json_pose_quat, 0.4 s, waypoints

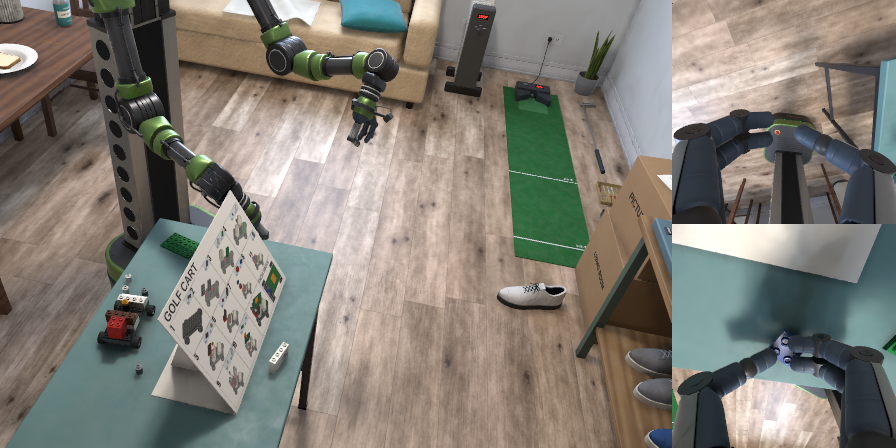R 558 -254 15, 0 1 -100, -77 -64 0, 11, tips 0 -15 129, 12 12 131, -12 13 131. L 655 151 207, 0 0 -100, 5 -100 0, 20, tips 0 19 129, 12 -18 131, -12 -18 131. Base. Camera 1359 -1169 1142, -38 67 -64, 82 56 10
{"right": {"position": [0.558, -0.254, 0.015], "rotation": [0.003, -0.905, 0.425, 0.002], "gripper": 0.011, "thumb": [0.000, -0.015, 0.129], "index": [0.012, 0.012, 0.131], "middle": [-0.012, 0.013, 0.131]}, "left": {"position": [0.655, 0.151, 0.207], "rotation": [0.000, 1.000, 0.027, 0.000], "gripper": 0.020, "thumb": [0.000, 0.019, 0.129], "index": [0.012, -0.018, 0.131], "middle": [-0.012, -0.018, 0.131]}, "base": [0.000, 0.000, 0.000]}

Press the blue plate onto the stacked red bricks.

{"right": {"position": [0.550, -0.244, 0.107], "rotation": [0.006, -0.982, 0.169, -0.088], "gripper": 0.000, "thumb": [0.000, -0.011, 0.127], "index": [0.012, 0.009, 0.129], "middle": [-0.012, 0.009, 0.129]}, "left": {"gripper": 0.021}}
